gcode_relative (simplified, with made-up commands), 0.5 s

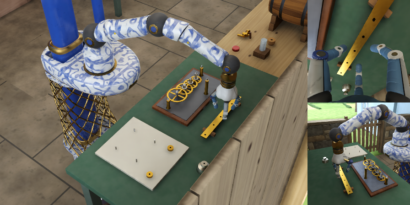R 674 119 879, 0 0 -100, 100 -1 0, 65, tips 0 -41 146, 35 20 147, -35 21 147. Base. Camera 1177 -971 2094, -45 55 -70, 79 61 -4

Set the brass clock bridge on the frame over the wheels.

G91 G1 X-4.2 Y-1.2 Z-31.3 A0.0 B0.0 C0.0 S65.8
